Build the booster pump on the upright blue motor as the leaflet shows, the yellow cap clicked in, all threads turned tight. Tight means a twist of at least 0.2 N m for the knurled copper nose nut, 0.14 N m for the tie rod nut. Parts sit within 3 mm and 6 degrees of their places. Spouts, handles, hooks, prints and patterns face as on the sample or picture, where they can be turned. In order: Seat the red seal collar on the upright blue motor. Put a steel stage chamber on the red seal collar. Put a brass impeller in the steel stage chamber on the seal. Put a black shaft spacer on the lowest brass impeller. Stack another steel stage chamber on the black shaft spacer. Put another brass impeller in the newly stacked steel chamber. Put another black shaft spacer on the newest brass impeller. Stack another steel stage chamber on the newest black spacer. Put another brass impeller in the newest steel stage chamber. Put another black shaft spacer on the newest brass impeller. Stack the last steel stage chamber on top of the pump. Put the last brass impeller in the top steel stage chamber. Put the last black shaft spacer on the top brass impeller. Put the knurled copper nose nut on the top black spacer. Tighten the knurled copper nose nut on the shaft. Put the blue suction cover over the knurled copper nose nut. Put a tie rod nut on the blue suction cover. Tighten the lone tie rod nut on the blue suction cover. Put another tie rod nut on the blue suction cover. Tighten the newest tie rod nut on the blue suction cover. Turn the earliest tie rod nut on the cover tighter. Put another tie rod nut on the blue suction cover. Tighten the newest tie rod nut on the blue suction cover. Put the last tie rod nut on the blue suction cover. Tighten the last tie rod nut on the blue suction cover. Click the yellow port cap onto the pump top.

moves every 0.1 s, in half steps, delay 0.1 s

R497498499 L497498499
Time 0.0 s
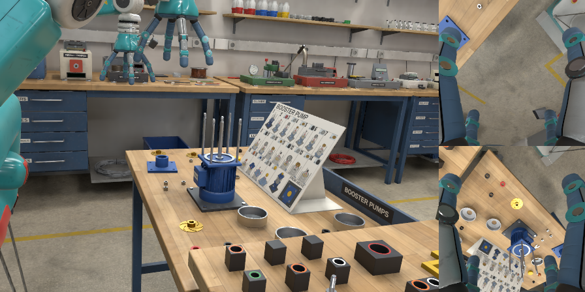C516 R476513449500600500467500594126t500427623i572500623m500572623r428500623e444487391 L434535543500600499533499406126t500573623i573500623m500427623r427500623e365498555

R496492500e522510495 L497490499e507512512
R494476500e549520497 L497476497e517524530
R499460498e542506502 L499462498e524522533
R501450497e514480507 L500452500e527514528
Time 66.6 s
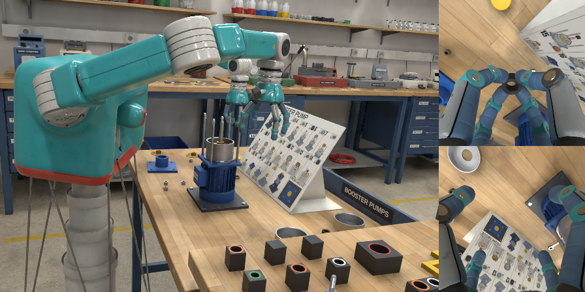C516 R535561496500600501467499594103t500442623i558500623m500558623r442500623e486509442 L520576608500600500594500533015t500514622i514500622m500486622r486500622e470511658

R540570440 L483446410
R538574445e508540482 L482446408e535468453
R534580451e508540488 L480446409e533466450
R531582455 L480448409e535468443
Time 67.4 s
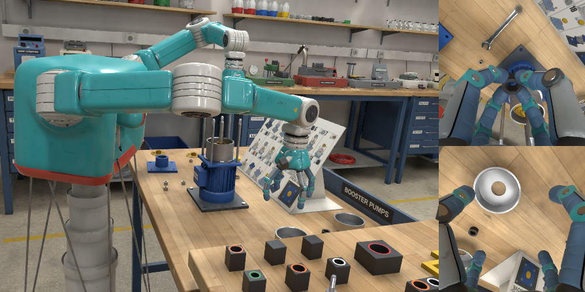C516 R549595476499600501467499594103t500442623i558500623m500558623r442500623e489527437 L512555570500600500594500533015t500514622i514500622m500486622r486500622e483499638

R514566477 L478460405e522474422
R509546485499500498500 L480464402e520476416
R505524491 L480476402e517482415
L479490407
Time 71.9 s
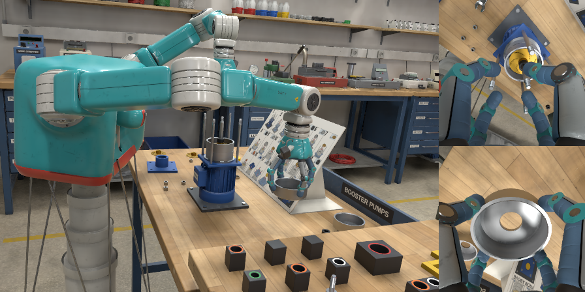C516 R548583478500600500467500594077t500454623i545500623m500544623r455500623e489524437 L503548550500600500594500533039t500526623i526500623m500474623r474500623e488492618

R463410547i474502495r526502495 L476532605
R458416552i474502494r526502495 L476536600
R456422557i474502494r526502495 L478540600
R453428565i474502494r526502495 L477544598502498499500
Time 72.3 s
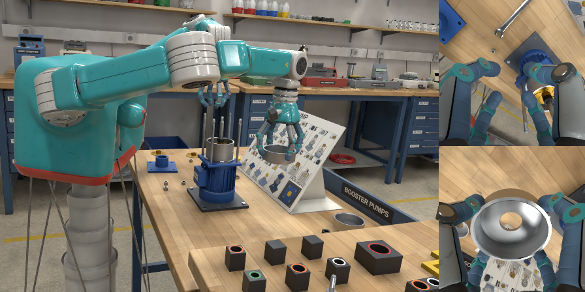C516 R540565488500600500467500594077t500454623i545500623m500544623r455500623e486513439 L498555573500600500594500533039t500526623i526500623m500474623r474500623e480497640

R448432569i474502494r526502495 L477546598
R445440572i474502494r526502495e491460536 L477550596e431532574
R444446575i474502494r526502495e491460541 L478552593
R443454577i474502494r526502495 L480554593
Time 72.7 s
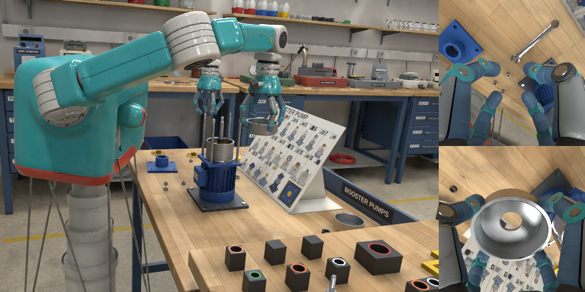C516 R529552504500600500467500594077t500454623i545500623m500544623r455500623e485505445 L494567594500600500594500534039t500526623i526500623m500474623r474500623e466504657

R441460578i474502494r526502495 L480556593
R438470581i474502494r526502495 L479560591
R436478582500500500500i474502494r526502495 L480562588
R438490581i474502494r526502495e493482557 L479564586
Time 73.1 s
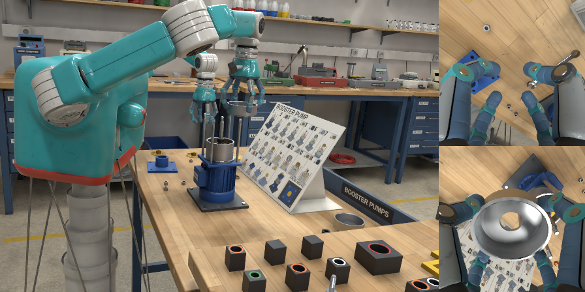C516 R514545523500600500467500594077t500454623i545500623m500544623r455500623e483498458 L489582616500600500594500534039t500526623i526500623m500474623r474500623e445514671

R444502575i474502494r526502495e492486555 L480566584502498499500
R457514554i474502494r526502495 L479568582
R475522534i474503494r526503495 L481570581
R489514515i474503494r526503495 L484574576
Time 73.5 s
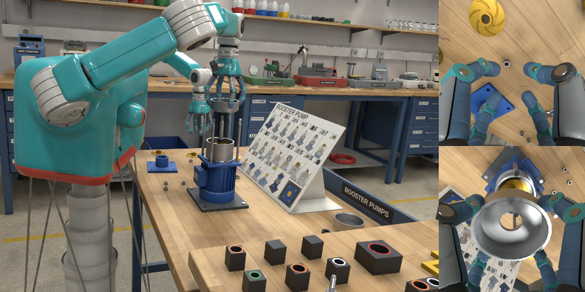C516 R506547535500600500467501594077t500454623i545500623m500544623r455500623e482496466 L485596632500600500594500535039t500526623i526500623m500474623r474500623e434517674

R495504504i474503494r526503495 L484572571
Ri474503494r526503495 L485558558
Ri474503494r526503495 L488542539
Ri474503494r526503495 L495522519
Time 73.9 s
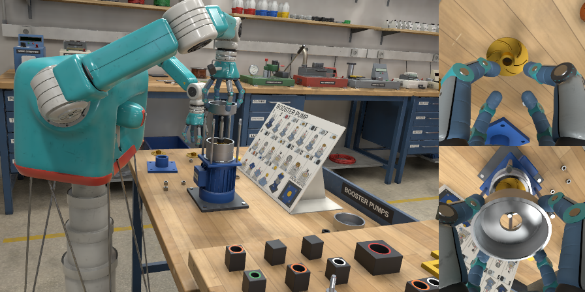C516 R505549536500600500467500594077t500454623i545500623m500544623r455500623e483497468 L482611647500600500593500535039t500526623i526500623m500474623r474500623e429518675

Ri474503494r526503495
Ri474503494r526503495
Ri474503494r526503495
Ri474503494r526503495
Ri474503494r526503495
Ri474503494r526503495
Ri474503494r526503495 L499496498
Ri474503494r526503495
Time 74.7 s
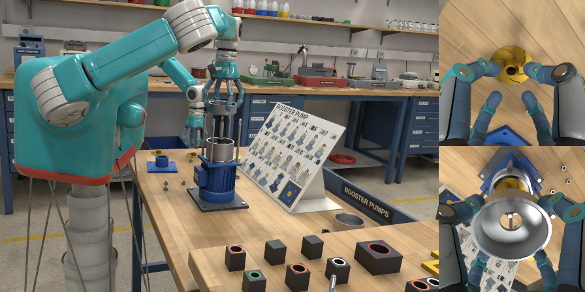C516 R505549536500600500467500594077t500454623i545500623m500544623r455500623e483497468 L482612647500600500593500535039t500526623i526500623m500474623r474500623e429518675

Ri474503494r526503495
Ri474504494r526504495
Ri474504494r526504495
R498502501t500509499i476504495r524504495 L498510501
R498516501i477504495m500477495r524504495 L496530500
R500530500i477504495m500478496r523504496 L494538500t500492500i493500500m500508500r508500500
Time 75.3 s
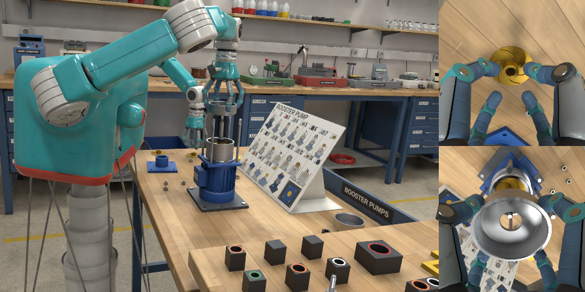C516 R505551536500600500467500594077t500453623i545500623m500544623r455500623e483498467 L482615647500600500593500536039t500526623i526500623m500474623r474500623e431519675

R500542500t500508499i477504495r523504496 L497532499t500488500i489500500m500511500r512500500
R498550501i478504495r523504496e511520500 L498518501t500488500i489500500m500511500r512500500
R497556499i478504495r523504496e511520500 L498506501t500494500i489500500m500511500
R497554499i478504496r522504496e511522500 Lt500497500i495500500m500505500r506500500
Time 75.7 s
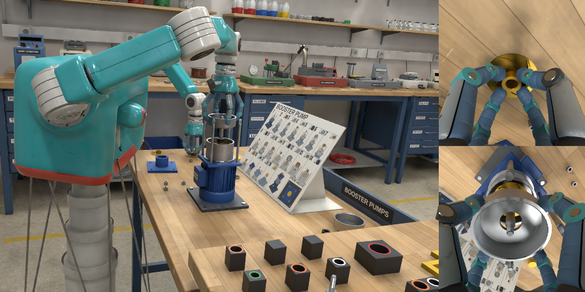C516 R505560536500600500467500594077t500453623i545500623m500544623r455500623e485501467 L482620647500600500593500536019t500515624i517500623m500483623r484500624e434520675

R497548499i478504496r522504496 Lt500497498i497500498m500504498r505500498
R498534501i478504496r522504496 Lt500491495i490500494m500510493r512500493
R498520501t500507500i478504496r522504496 Lt500486492i483500489m500518489r519500488
R498508501t500504500i489502499m500489499r511502499 Lt500486492i481500489m500519489r520500488
